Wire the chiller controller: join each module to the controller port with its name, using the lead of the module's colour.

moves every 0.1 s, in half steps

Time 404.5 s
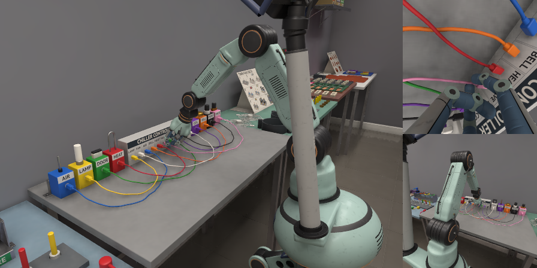C519 R468623557461588526427453550018t500528603i510506647m490505647e545509503

Ri497498499m504499499
Ri496498499m505499499
Rt500500499i495497498m505499498
Rt500500498i494497497m506500497
Ri494498496m506500496
Rm506501495
R496500502i494498495
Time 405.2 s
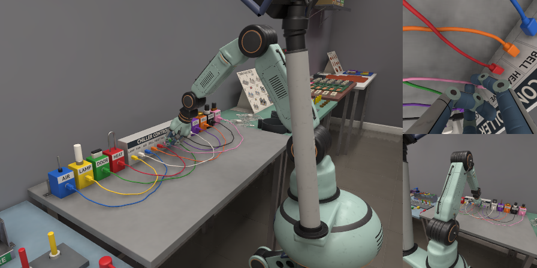C519 R468623557461588526427453550016t500528601i509505646m491505646e545509503

R492500506
R487498507
R487498507
hold
Rt500500502i499508504m502503503
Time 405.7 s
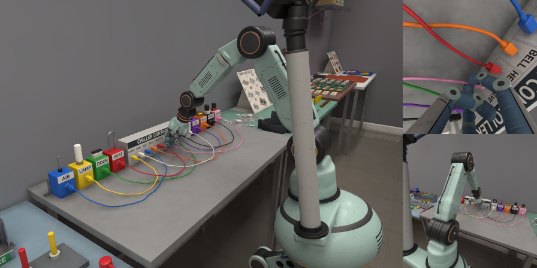C519 R466623558461588526427453550015t500528601i509500644m491502644e544510504

Rt500499500i496510503m505505502
Rt500500499i493513502m508506501
Ri490510500m511505499
Ri482499490m518496489
Ri481499489
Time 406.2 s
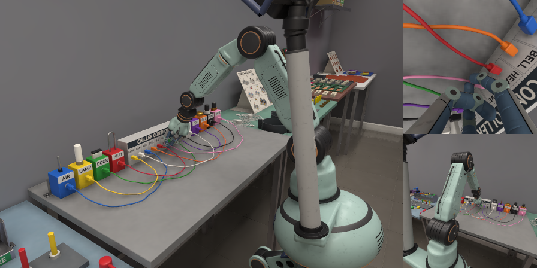C519 R466623558461588526427453550014t500528600i509502647m492502647e544510504

Rt500500501
Rt500500502i484502492m516499491
R497500503i484503493
Ri485503493m516500492
hold
hold
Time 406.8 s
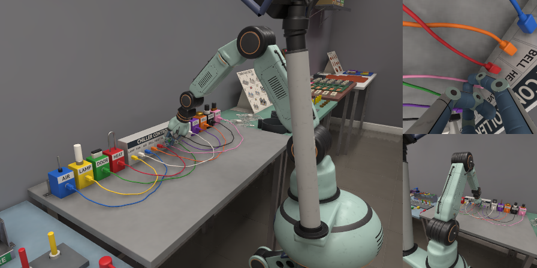C519 R466623558461588526427453550013t500528602i508500645m492500645e544510504

hold
R494496503
R493492504
R487492507
R485496510
R481498512
